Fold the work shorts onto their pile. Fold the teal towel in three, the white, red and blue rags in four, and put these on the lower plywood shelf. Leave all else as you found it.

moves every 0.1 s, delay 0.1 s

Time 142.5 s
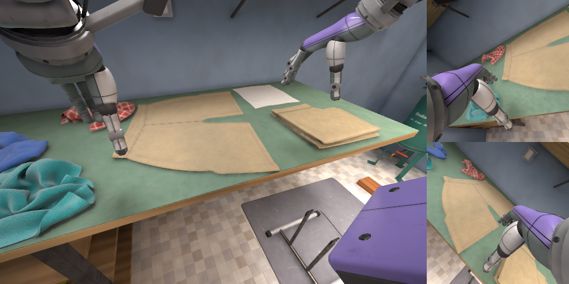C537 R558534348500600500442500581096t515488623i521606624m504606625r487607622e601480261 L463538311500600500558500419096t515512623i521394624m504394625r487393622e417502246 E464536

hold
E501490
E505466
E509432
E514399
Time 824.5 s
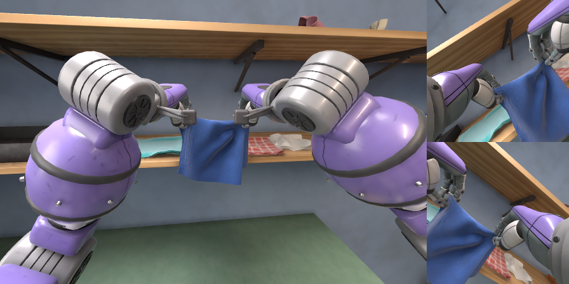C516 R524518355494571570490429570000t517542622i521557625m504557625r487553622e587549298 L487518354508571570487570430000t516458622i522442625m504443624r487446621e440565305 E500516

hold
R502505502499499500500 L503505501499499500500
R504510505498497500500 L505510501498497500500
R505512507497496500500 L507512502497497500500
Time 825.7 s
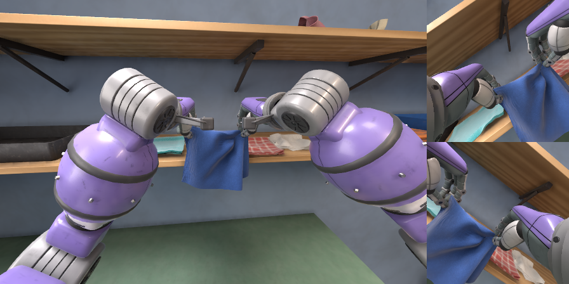C516 R525526365490578562485437576000t517542622i521557625m504557624r487553622e587553298 L489526362505578562492563422000t515458622i522442625m504443624r487446621e442566305 E500516

R498505520496500500500 L497505521496500500500e492491501
R498505520495500499500 L497505520496500499500
R498506520495500499500 L498506520495500499500
R498505520495500500500 L498505521495500499500
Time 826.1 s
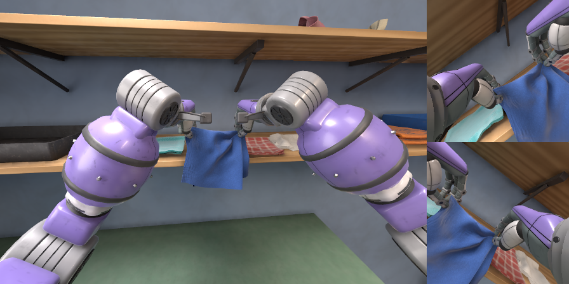C516 R524528373490581557484442580000t517542622i521557625m504557624r487553622e585552300 L488529370505581558492558419000t515458622i522442625m504443624r487446621e441563306 E500516

R498505521495500500500 L498505521495500499500
R498505521495500499500 L498506521495500500500
R498505521495500499500 L498505521495500500500e499488502
R498506521495500500500 L498505521495500499500e495484502
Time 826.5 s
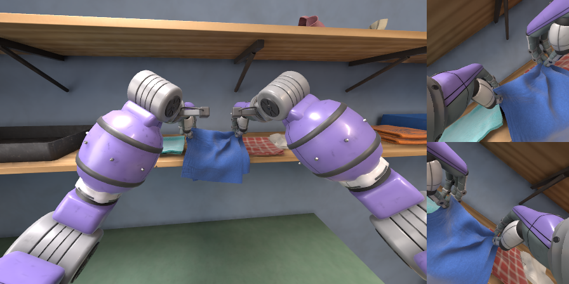C516 R523531382491586550484449585000t517542622i521557625m504557624r487553622e578549303 L487531379505586550493550414000t515458622i522442625m504443624r487446621e443559307 E500516

R498504521496500500500 L497504521495500499500e498486502
R498505520497500499500 L497505520
R498504519497500499500 L498504519498500500500
R499503519 L498504519497500500500
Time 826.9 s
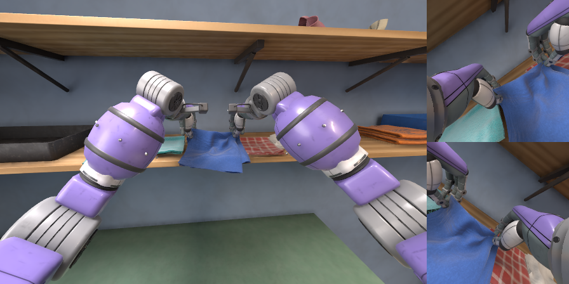C516 R523533391492589544483455588000t517542622i521557625m504557624r487553622e572545305 L486534388506589545493545411000t515458622i522442625m504443624r487446621e443554308 E500516

R499503518498500500500 L498503518
R498503517498500500500 L499503517498500499500
R498503516498501500500 L499503516498500499500
R498502516498501500500 L498502515498500500500
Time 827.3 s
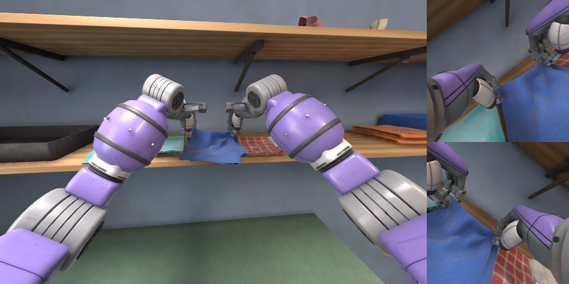C516 R522535398492591541483458589000t517542622i521557625m504557624r487553622e567543306 L486535395506591541493542409000t515458622i522442625m504443624r487446621e446551309 E500516

R498502515499500500500 L498502514
R499502514499500500500 L499502514499500500500
R499502513498500500500 L499502514498500500500
R499501513 L499502513498500500500
